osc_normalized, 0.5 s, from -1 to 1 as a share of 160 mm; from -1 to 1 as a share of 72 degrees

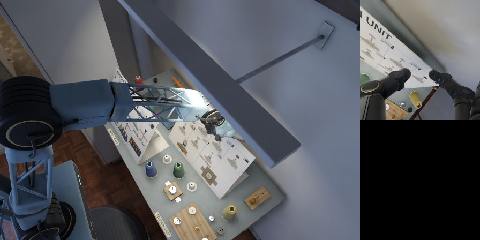R 796 -12 1136, 42 -1 -91, 70 -63 33, 36, tips 0 -31 176, 30 123 159, 0 28 178, -30 125 157. Base. Camera 419 -375 1982, 23 51 -83, 90 -44 -2

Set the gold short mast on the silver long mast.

[0.114, -0.827, -0.220, -0.019, 0.158, -0.007, 0.53, 0.000, 0.000, 0.000, 0.000, 0.000, 0.000, 0.000, 0.000, 0.000, 0.000, 0.000, 0.000, 0.000, 0.000, 0.000]
